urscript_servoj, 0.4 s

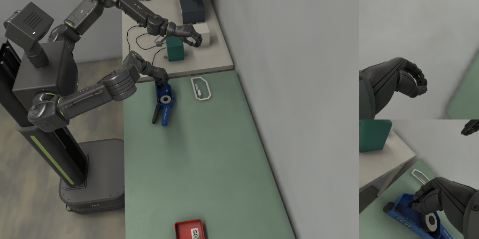R joints 109 0 -116 98 -119 71 -72, 507 92 61, 9 -2 -100, 100 1 9, 6, tips 12 29 104, 20 45 106, 5 49 106, -8 36 47, -17 33 44. L joints 121 37 -122 96 27 -29 84, 686 114 251, 63 -10 -77, -69 38 -62, 17, tips 12 -24 104, 20 -54 105, 5 -53 105, -9 -36 47, -18 -35 43. Torso joints 607. Base. Camera 538 -912 1080, 2 60 -80, 99 -12 -6
servoj([1.9005, -0.0027, -2.0195, 1.7168, -2.0691, 1.2354, -1.2585]) # right
rq_move(238) # right
set_thumb([0.012, 0.029, 0.104]) # right
set_index([0.020, 0.045, 0.106]) # right
set_middle([0.005, 0.049, 0.106]) # right
set_ring([-0.008, 0.036, 0.047]) # right
set_little([-0.017, 0.033, 0.044]) # right
servoj([2.1142, 0.6474, -2.1374, 1.6722, 0.4775, -0.5145, 1.4582]) # left
rq_move(201) # left
set_thumb([0.012, -0.024, 0.104]) # left
set_index([0.020, -0.054, 0.105]) # left
set_middle([0.005, -0.053, 0.105]) # left
set_ring([-0.009, -0.036, 0.047]) # left
set_little([-0.018, -0.035, 0.043]) # left
set_torso([0.607])
set_base([0.000, 0.000, 0.0000])

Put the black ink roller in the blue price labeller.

servoj([1.8780, -0.0138, -2.0373, 1.7138, -2.0948, 1.2309, -1.2356]) # right
rq_move(255) # right
set_thumb([0.013, 0.037, 0.102]) # right
set_index([0.019, 0.042, 0.104]) # right
set_middle([0.004, 0.041, 0.102]) # right
set_ring([-0.008, 0.036, 0.048]) # right
rq_move(248) # left
set_thumb([0.013, -0.038, 0.100]) # left
set_index([0.019, -0.047, 0.103]) # left
set_middle([0.005, -0.046, 0.102]) # left
